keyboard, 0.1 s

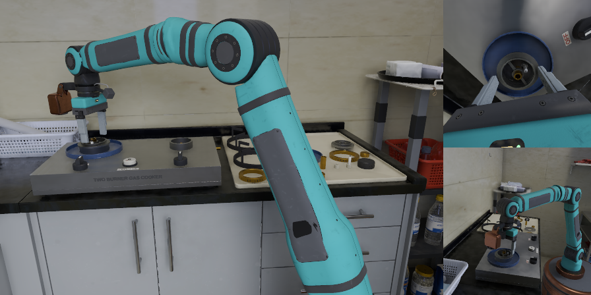R -398 279 1031, 0 100 0, -26 0 -96, 84. Camera 402, 0 30 95, 100 2 0

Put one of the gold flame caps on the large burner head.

> d24 r4 s3 e2
